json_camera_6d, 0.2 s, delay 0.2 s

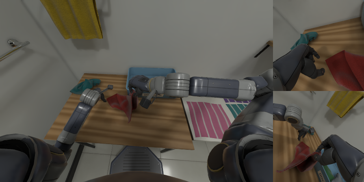R -16 9 465, -25 47 85, -68 -70 20, 0, tips 15 37 124, 17 55 124, 7 45 63, -10 43 56, -22 42 51. L -238 50 660, 12 51 85, 53 69 -49, 24, tips 15 -20 124, 15 -73 125, 6 -43 74, -10 -40 66, -21 -39 60. Base. Head 0 52. Camera 615, 0 -61 -79
{"right": {"position": [-0.016, 0.009, 0.465], "rotation": [-0.688, 0.528, -0.498, -0.682, -0.705, 0.195], "gripper": 0.000, "thumb": [0.015, 0.037, 0.124], "index": [0.017, 0.055, 0.124], "middle": [0.007, 0.045, 0.063], "ring": [-0.010, 0.043, 0.056], "little": [-0.022, 0.042, 0.051]}, "left": {"position": [-0.238, 0.050, 0.660], "rotation": [0.838, -0.513, 0.189, 0.533, 0.690, -0.490], "gripper": 0.024, "thumb": [0.015, -0.020, 0.124], "index": [0.015, -0.073, 0.125], "middle": [0.006, -0.043, 0.074], "ring": [-0.010, -0.040, 0.066], "little": [-0.021, -0.039, 0.060]}, "base": [0.000, 0.000, 0.000], "head": [0.000, 0.908]}

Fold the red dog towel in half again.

{"right": {"position": [-0.016, 0.009, 0.465], "rotation": [-0.688, 0.528, -0.498, -0.682, -0.704, 0.195], "gripper": 0.000, "thumb": [0.017, 0.048, 0.120], "index": [0.018, 0.047, 0.121], "middle": [0.007, 0.044, 0.063], "ring": [-0.010, 0.043, 0.055], "little": [-0.021, 0.042, 0.051]}, "left": {"position": [-0.215, 0.062, 0.682], "rotation": [0.826, -0.518, 0.223, 0.553, 0.670, -0.495], "gripper": 0.023, "thumb": [0.015, -0.020, 0.124], "index": [0.015, -0.073, 0.126], "middle": [0.006, -0.043, 0.075], "ring": [-0.010, -0.040, 0.065], "little": [-0.021, -0.039, 0.060]}, "base": [0.000, 0.000, 0.000], "head": [0.001, 0.908]}
